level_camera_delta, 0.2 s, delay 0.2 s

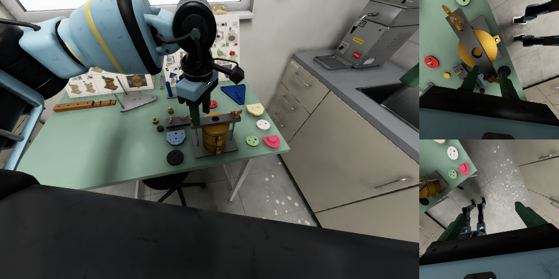R 347 105 178, 0 100 0, 99 0 -14, 110. L -24 285 296, 1 100 -1, -48 0 -88, 45. Base. Head 8 54. Camera 1339, 0 81 59, 100 0 0

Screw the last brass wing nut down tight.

R500500500 L468501525501482500500 B500500500 E499500
